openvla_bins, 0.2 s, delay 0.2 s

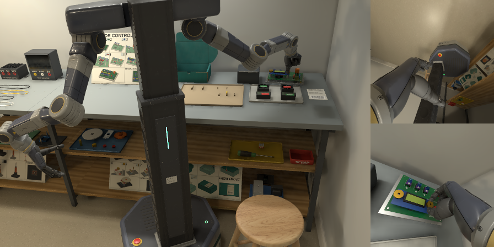R 567 -291 1806, 6 85 52, 51 -48 72, 7, tips 12 31 124, 18 61 126, 7 45 70, -10 41 62, -22 41 57. L -527 155 1394, 79 3 62, 2 -100 3, 96, tips 15 12 123, 21 -106 124, 4 -106 125, -13 -107 122, -28 -104 102. Base. Camera 1545, -6 -87 -50

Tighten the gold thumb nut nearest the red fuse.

128 128 128 128 128 128 35 127 120 130 127 137 130 128 128 128 128 128 128 128 128 128 128 128 128 128 128 128 255 128 128 128 128 128 128 128 128 128 128 128 128 128 128 128 128 128 128
